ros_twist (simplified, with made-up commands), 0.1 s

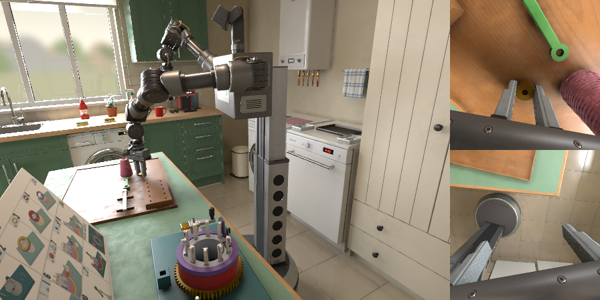R 371 -228 347, 0 0 -100, 50 -87 0, 110. L 551 17 21, 0 0 -100, 72 -69 0, 26. Base. Camera 450 1208 482, -24 -92 -31, -96 26 -4

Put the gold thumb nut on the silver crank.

right_twist: {linear: {x: 0.000, y: 0.000, z: 0.000}, angular: {x: 0.00, y: 0.00, z: 0.00}}
right_gripper: {position: 0.110}
left_twist: {linear: {x: -0.001, y: -0.001, z: 0.050}, angular: {x: 0.00, y: 0.00, z: 0.00}}
left_gripper: {position: 0.000}
cmd_vel: {linear: {x: 0.000, y: 0.000}, angular: {z: 0.00}}
